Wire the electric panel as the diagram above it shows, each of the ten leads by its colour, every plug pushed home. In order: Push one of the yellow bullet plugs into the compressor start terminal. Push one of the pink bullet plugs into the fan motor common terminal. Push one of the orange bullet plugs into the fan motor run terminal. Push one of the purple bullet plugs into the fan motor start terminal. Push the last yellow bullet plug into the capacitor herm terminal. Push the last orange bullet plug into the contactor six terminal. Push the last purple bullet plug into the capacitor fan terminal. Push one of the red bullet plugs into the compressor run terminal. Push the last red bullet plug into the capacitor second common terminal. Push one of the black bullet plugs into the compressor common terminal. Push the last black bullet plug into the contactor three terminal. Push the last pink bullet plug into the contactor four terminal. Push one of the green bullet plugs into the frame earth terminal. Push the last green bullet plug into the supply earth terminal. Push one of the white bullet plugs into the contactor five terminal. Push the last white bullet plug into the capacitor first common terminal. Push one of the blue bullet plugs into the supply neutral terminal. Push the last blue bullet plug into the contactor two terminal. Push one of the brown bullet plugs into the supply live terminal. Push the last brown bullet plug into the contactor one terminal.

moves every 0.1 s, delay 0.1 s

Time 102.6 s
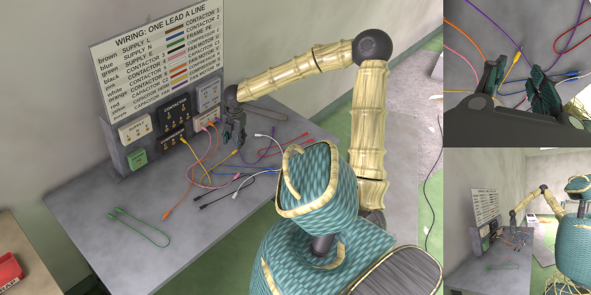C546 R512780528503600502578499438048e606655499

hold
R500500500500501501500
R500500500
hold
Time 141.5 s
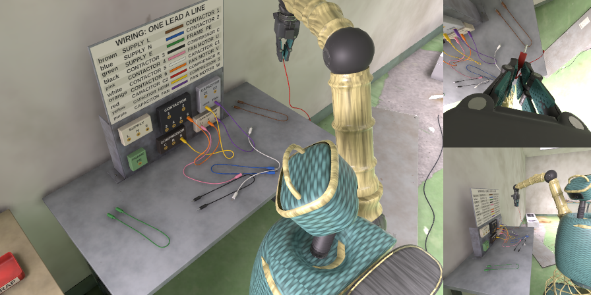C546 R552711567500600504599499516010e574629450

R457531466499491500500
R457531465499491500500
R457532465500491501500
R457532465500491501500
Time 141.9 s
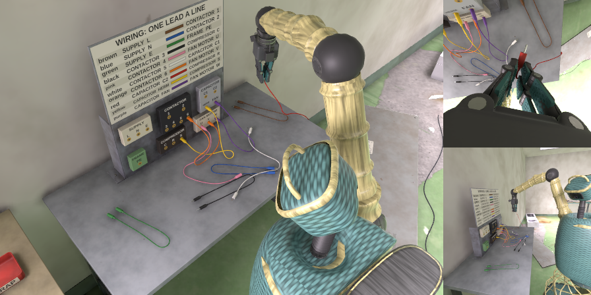C546 R536723554500600504596499528010e567628442

R457531465499491501500
R457531466499490500500
R457531466500490500500
R457531466500491501500e480504489
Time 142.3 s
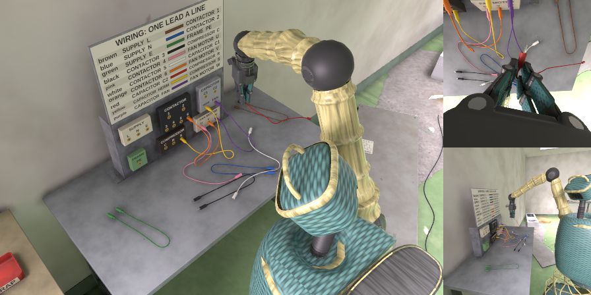C546 R517737539500600503591499541010e559630437

R457532466500491501500
R458532466500491501500
R458531466499491501500
R458531465499491501500e491505506
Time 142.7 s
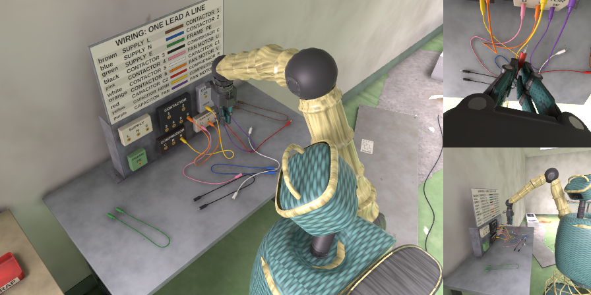C546 R498751525499600503585499553010e550632433

R458532466500491501500e493506511
R460537469500492501500e493508518
R464541472500493501500e486512518
R466542482500494501500
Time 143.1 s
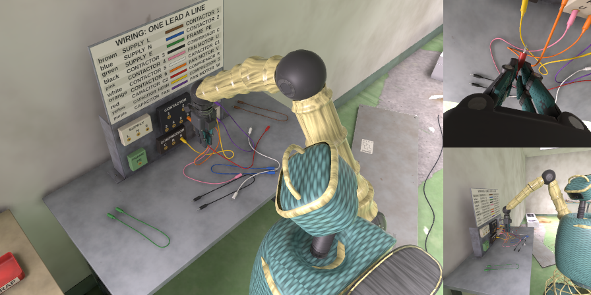C546 R481768512499600503577499563010e544636439

R468539496500495501500e478520527
R471530508e485519534
R478518517
R486507515500500501500
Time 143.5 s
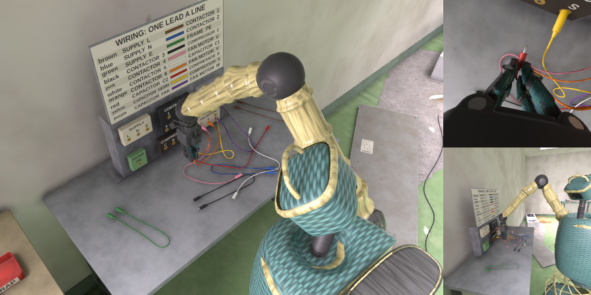C546 R469781513498600502574500567010e536644450

hold
R499500502
hold
hold
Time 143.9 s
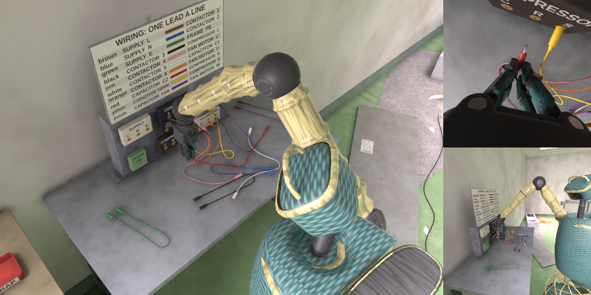C546 R467782515498600502574500567010e535646452

hold
R501499500
R501499501
hold
hold
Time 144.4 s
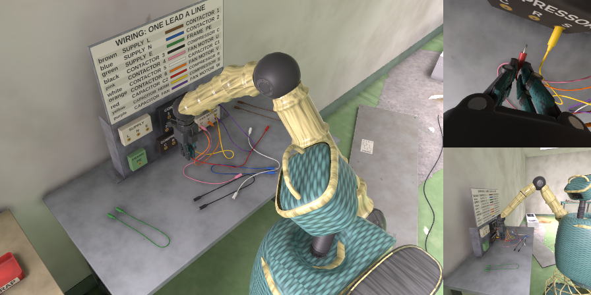C546 R467781515498600502574500567010e536646452

R499500501
R494500506501500501500
R488501511502500501500
R488501511
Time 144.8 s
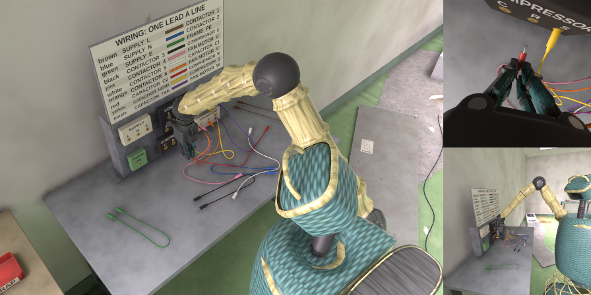C546 R466781517497600503574500567010e534647453

R490501507
R493499506
R494500506500500501500
R494500507
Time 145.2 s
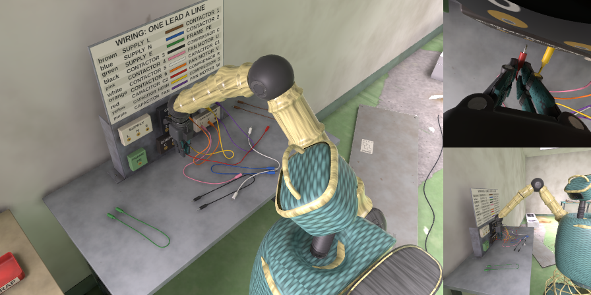C546 R462782521497600504574500567010e532649455

R495500506
R497500504
hold
R500500502
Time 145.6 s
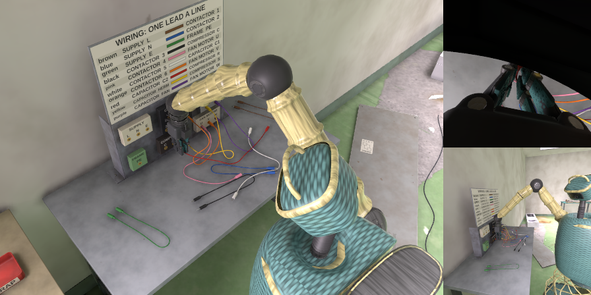C546 R460782523496600504574500567010e532650456

hold
R500500501501500500500
R500500501503501503500
R499500502506501505500
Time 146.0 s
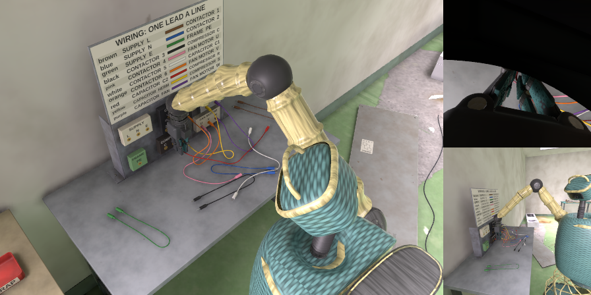C546 R460782523495600505574500567010e532650456

R498499503507500506500
R496498505506500505500
R493498508504501504500
R490498510
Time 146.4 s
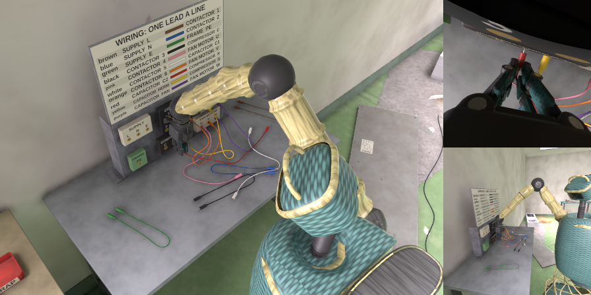C546 R460782523490599511574500567010e533648453

hold
hold
hold
R498499502
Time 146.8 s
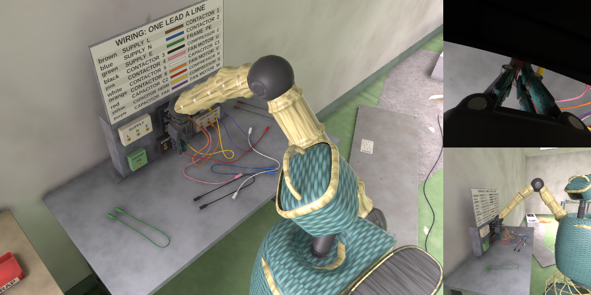C546 R459782524489599512574500567010e532649454

R500499499
R501499499
hold
hold
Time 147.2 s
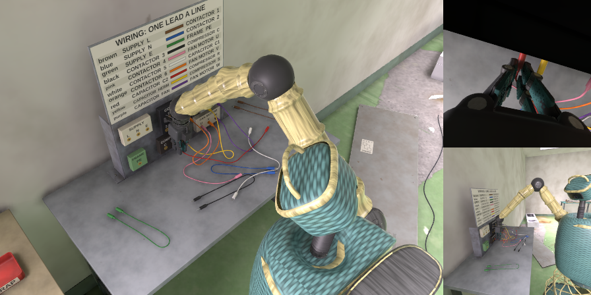C546 R459782524488598513574500567010e532648453

R501498500500500500510
hold
hold
hold
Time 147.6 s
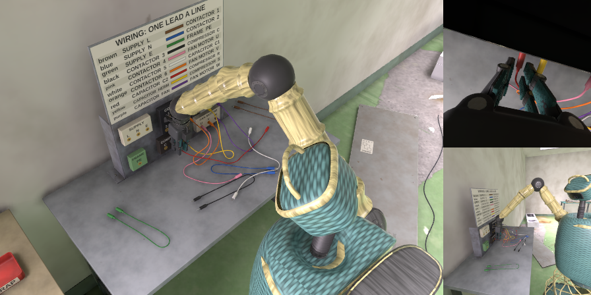C546 R459782524488598513574500567020e533648453

R502494497
R505483494
R515477483
R529480469
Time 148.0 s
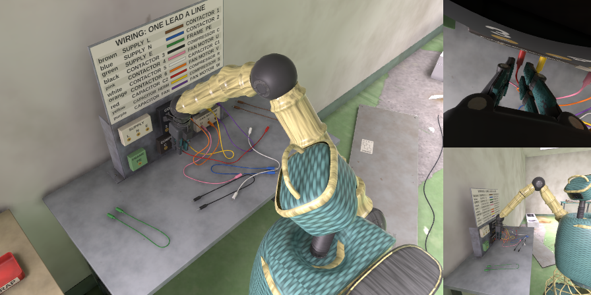C546 R461777522488598513574500567020e537644449

R537477469500502500528
R540466482499506499500
R544467501498512498500
R551480519497518498500
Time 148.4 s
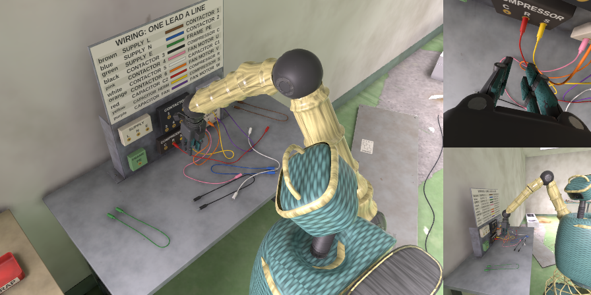C546 R477765512489598514579500562048e550633436

R555494531497522498500
R556501536497524498500
R554503538497525498500
R554503540497525498500
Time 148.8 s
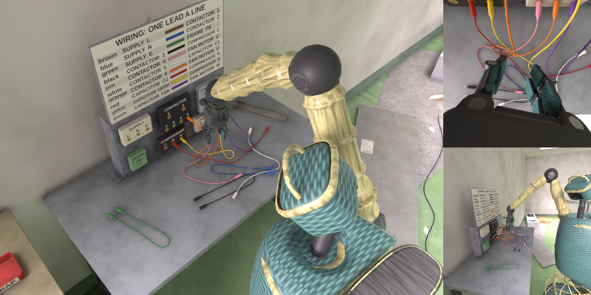C546 R500762525495599512594501533048e555631439

R554504541497524498500
R553505542497524498500
R551512540497524499500
R549523537498523499500
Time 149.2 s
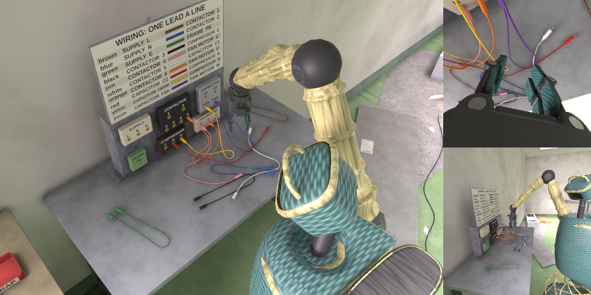C546 R523764542499600508600501498048e557634450

R548531535498522499500
R546534533498521499500
R540531528498518500500
R531524520499513500500
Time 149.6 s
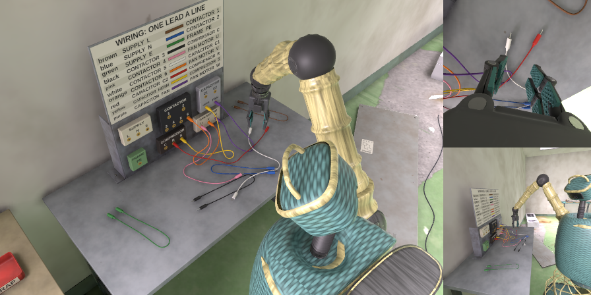C546 R545778557501600503593500464048e558641466

R519514512500508500500
R507505505
R501500501501501499500
hold
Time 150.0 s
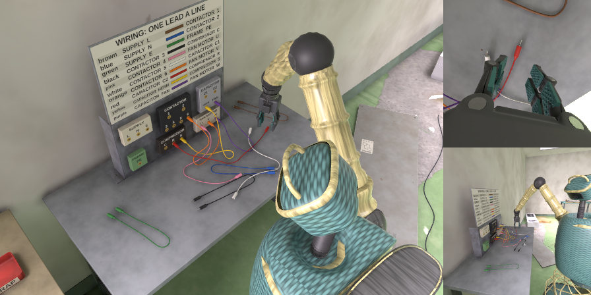C546 R550782560501600503591500458048e559643470

R500500500
hold
R499500500
R498500500
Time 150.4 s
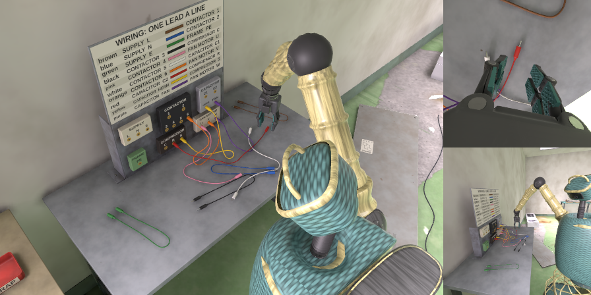C546 R551782560502600503591500458048e558643470

R498500500
hold
hold
hold
R499509501500501500475
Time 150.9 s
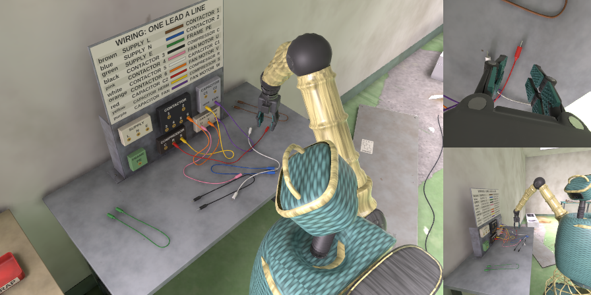C546 R550782560502600503591500458048e558643470

R499518503500502500500
R499524504500502500500
R499524504500502500500
R499520502
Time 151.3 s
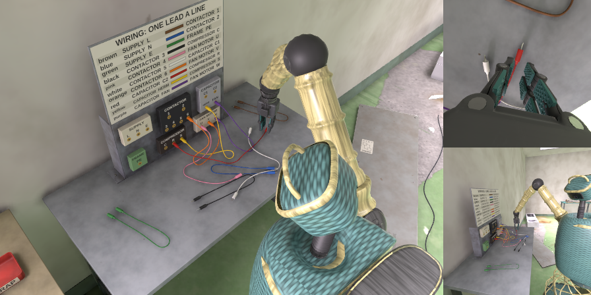C546 R550790562502600503589500455023e556648476

R499514500
R500509499
R500506499
hold
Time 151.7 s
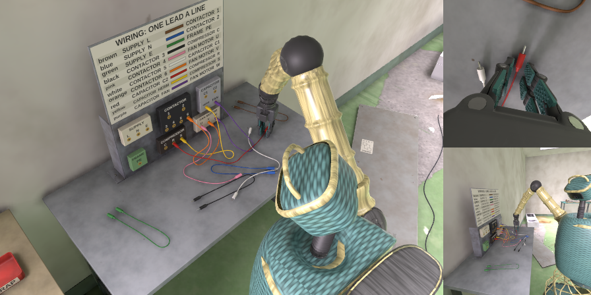C546 R549795562502600503589500455023e556650479

R500504500
hold
hold
R500503500
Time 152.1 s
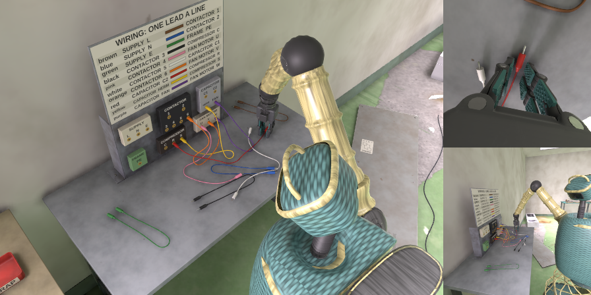C546 R549795562501600503589500455023e556650479

R500502500500500500490
R500502499500500500490e495501498
R500502499501500500490e494501498
R500501500501500499486e497501499
R500501500e499501500
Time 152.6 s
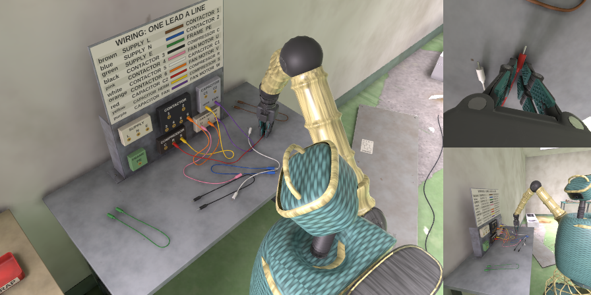C546 R549796562502600503589500455011e555650479

hold
R500499500
R501489500
R499476499500499500500
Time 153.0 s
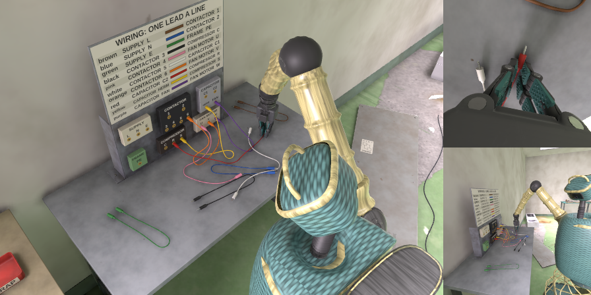C546 R549795562502600503589500455010e555649478

R490461495500490500500
R480453490500479500500
R472451486500470500500
R469452484500466500500
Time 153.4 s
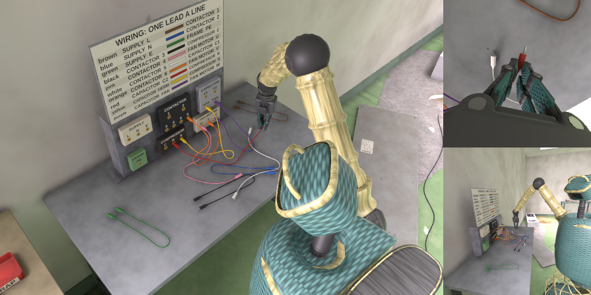C546 R544778559501600504597500474010e560640467

R467452483500463500500
R465451483500462501500
R465452483499463501500
R466454485499464500500
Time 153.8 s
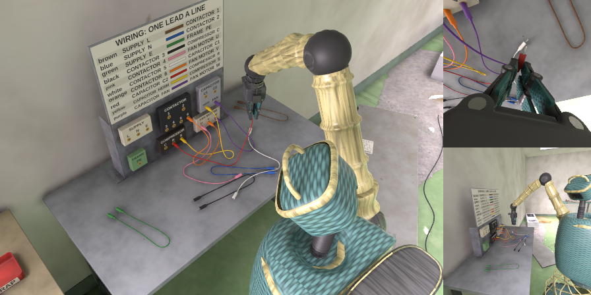C546 R529757552499600504596500529010e571633457

R463464494500469500500
R462476504500476501500
R470492513499486501500
R480503517
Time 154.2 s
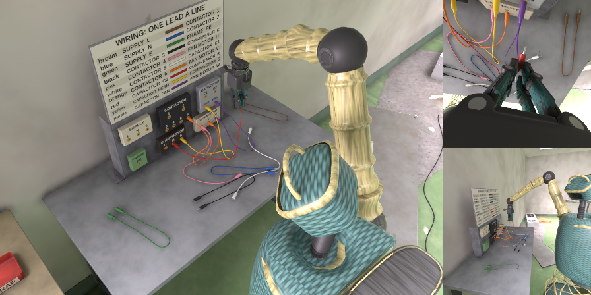C546 R513744552498600503575499566010e573633460

R489505511
hold
hold
R500499499
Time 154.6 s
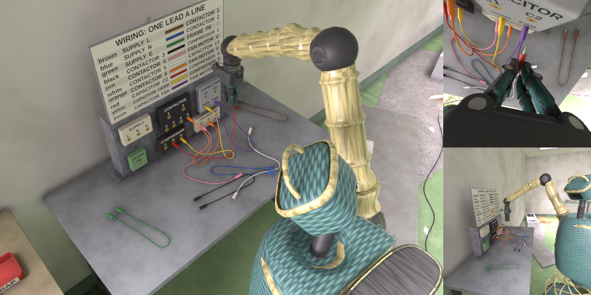C546 R510745555497600503574500567010e572635463

hold
hold
R495499503501500500500
R489499508501500501500
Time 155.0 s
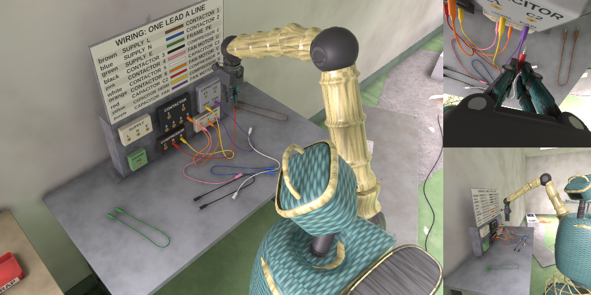C546 R510745555497600503574500567010e571635464

R488500510501500501500
R491501508
R493500506
R494499506
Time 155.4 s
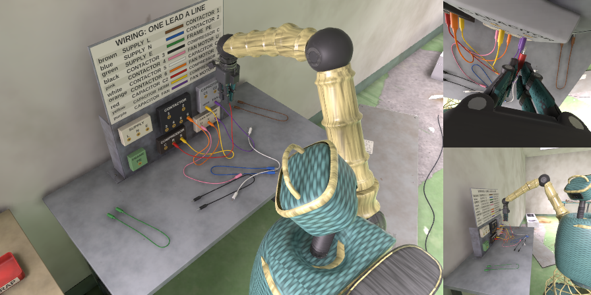C546 R505745559497600504574500567010e568637466

R494500506
R494500506
R495500504
hold
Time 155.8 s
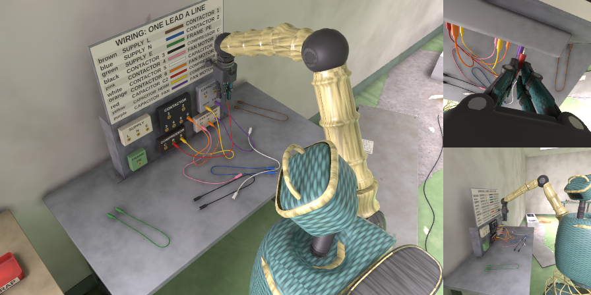C546 R503745561497600503574500567010e567639469

R499499501501500501500
hold
hold
R497499503501500501500
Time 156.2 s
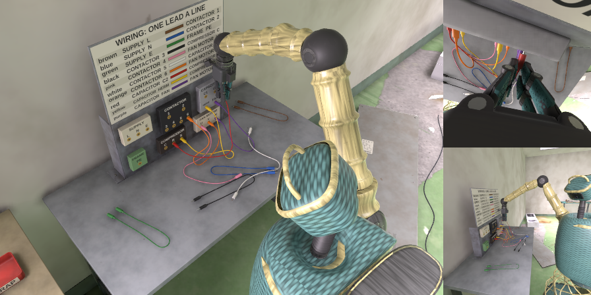C546 R502745561496600504574500567010e567639469

R495498506502500502500
R493498507
R493498508502500501500
R493498508
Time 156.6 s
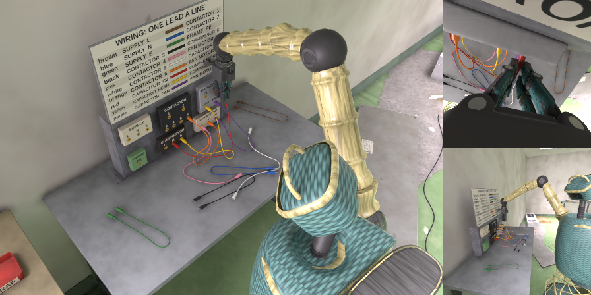C546 R501745563496600504574500567010e566640470

hold
hold
R498499502
R500499500
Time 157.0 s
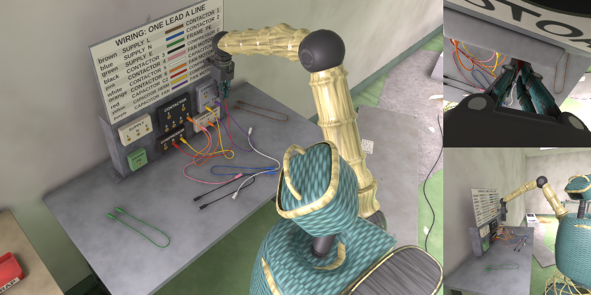C546 R501745563496600504574500567010e566640470

R500499499
hold
R501498500
hold
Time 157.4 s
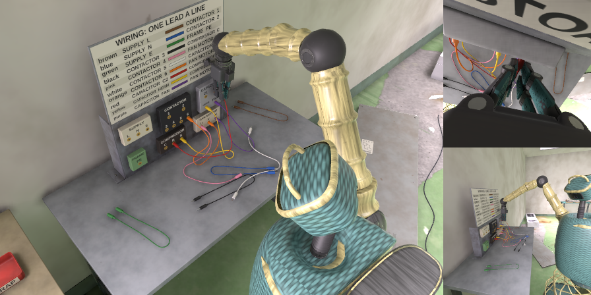C546 R501745563495600505574500567010e566640469

R501498500501500501510
hold
hold
hold
